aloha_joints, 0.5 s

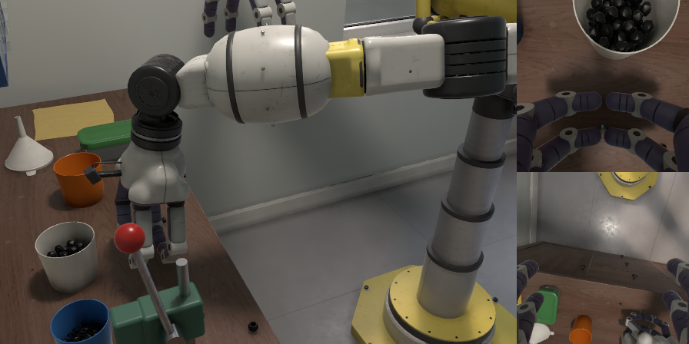R joints 117 32 -95 96 114 -97 -31, 649 -187 1127, 0 0 -100, -10 99 0, 202, tips 29 -117 235, 29 116 235, -29 116 235, -29 -116 235. L joints 94 -5 -110 32 -76 73 -58, 990 27 824, 19 -1 -98, -7 -100 0, 4, tips 29 16 210, 29 -14 210, -29 -14 210, -29 15 210. Torso joints 565. Camera 1163 770 1468, -42 -74 -53, -87 49 0
[1.637, -0.092, -1.922, 0.557, -1.332, 1.280, -1.004, 0.02, 0.029, 0.016, 0.210, 0.029, -0.014, 0.210, -0.029, -0.014, 0.210, -0.029, 0.015, 0.210, 2.051, 0.559, -1.650, 1.684, 1.995, -1.700, -0.535, 1.00, 0.029, -0.117, 0.235, 0.029, 0.116, 0.235, -0.029, 0.116, 0.235, -0.029, -0.116, 0.235, 0.565]

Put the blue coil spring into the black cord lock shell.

[1.620, -0.094, -1.927, 0.556, -1.341, 1.264, -1.001, 0.08, 0.029, 0.021, 0.210, 0.029, -0.021, 0.210, -0.029, -0.021, 0.210, -0.029, 0.021, 0.210, 2.050, 0.559, -1.650, 1.684, 1.995, -1.699, -0.535, 1.00, 0.029, -0.117, 0.235, 0.029, 0.116, 0.235, -0.029, 0.116, 0.235, -0.029, -0.116, 0.235, 0.565]
